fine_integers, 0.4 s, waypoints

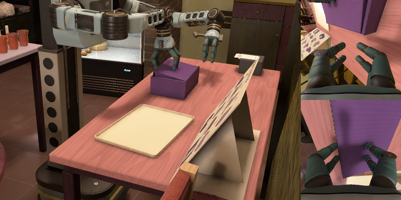R 439 -10 880, 13 0 -99, 99 1 13, 61, tips 18 -37 131, 19 40 131, -19 42 132, -19 -37 131. L 593 122 907, 6 -71 -70, -7 69 -72, 24, tips 19 20 131, 19 -20 131, -19 -20 131, -19 20 131. Base. Camera 923 -1469 1366, -33 86 -39, 93 37 3
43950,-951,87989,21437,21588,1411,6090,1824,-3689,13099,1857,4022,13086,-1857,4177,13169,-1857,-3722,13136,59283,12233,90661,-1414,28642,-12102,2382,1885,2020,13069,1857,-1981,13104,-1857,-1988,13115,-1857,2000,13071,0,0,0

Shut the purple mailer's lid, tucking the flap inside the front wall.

42847,-848,87560,21581,21726,1151,5881,1856,-3805,13101,1857,3748,13091,-1857,3764,13156,-1857,-3824,13125,59870,26234,90502,-9376,22939,-11587,2399,1889,2006,13088,1857,-1993,13111,-1857,-1945,13111,-1857,2020,13111,-38,12,0
